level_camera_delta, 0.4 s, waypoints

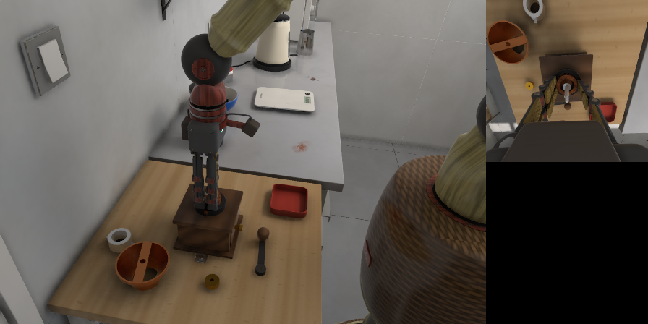R -47 487 575, 1 100 0, 17 0 98, 46. Camera 608, 3 58 81, 100 -4 0

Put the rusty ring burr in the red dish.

R509407505500500500490
